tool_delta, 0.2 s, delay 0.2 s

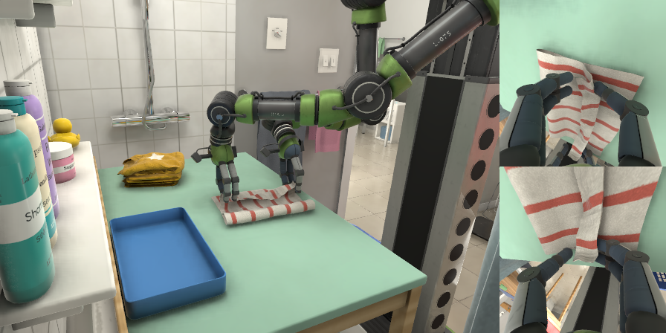R 142 402 939, 17 92 -34, -26 38 89, 29, tips 0 -24 146, 12 22 147, -12 23 147. L -50 401 866, 16 92 -35, -35 39 85, 29, tips 0 24 145, 12 -22 147, -12 -23 146. Base. Camera 1238, 1 34 94, 100 -3 0

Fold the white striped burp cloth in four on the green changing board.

R501509500478503496499t500500500i500500500m500500500 L500509500477501497501t500500500i500499500m500499500 B500500500
